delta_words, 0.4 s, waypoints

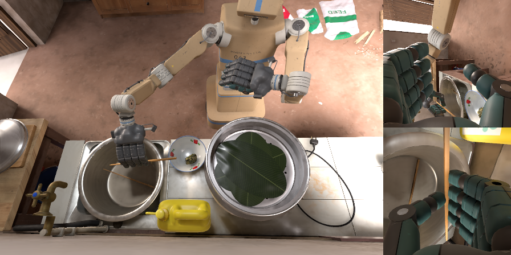R -309 866 257, 4 75 -67, 12 -66 -74, 1, tips 0 -16 179, 43 11 183, 14 11 183, -14 11 183, -43 11 183. L 123 717 564, -82 39 41, 43 90 -1, 59, tips 0 44 180, 43 -41 183, 14 -41 183, -14 -41 183, -43 -41 183. Camera 1137, -6 90 43, 100 7 0

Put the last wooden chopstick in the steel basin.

R left 78 down 24 tipaway 4 cw 15 tipleft 9 close 1t500518492i500492497m500492497r500492497l500492497 L right 14 up 4 away 9 tipaway 0 open 1t500500500
